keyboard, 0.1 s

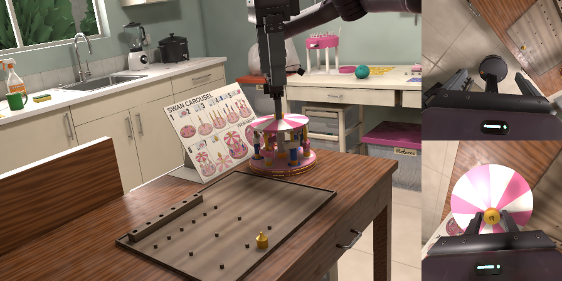R 193 394 1415, 0 100 0, -17 0 -99, 47. L 81 108 635, 0 100 0, -1 0 100, 110. Base. Camera 586, -4 31 95, 99 13 0

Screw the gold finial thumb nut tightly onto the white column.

R> r8
